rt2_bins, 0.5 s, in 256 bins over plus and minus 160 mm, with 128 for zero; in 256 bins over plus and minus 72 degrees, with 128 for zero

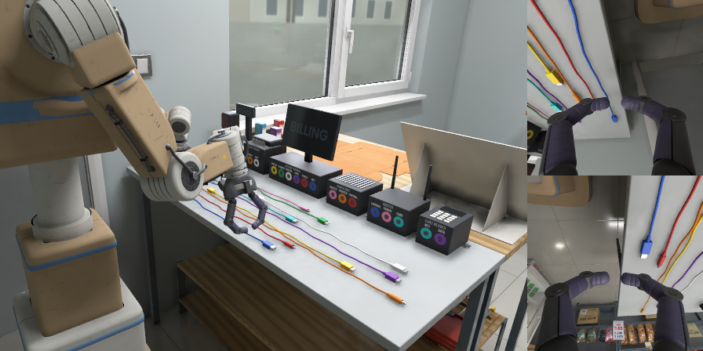R 390 -204 871, 7 -32 -94, 100 3 7, 14, tips 0 -16 130, 0 15 130. L 388 214 872, 7 35 -93, -99 10 -4, 15, tips 0 16 130, 0 -15 130. Base. Camera -141 -938 1373, 57 74 -36, 80 -61 2

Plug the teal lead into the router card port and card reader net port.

0 122 136 122 133 134 124 225 128 128 128 128 128 128 123 116 121 120 132 137 225 128 128 128 128 128 128 128 128 128
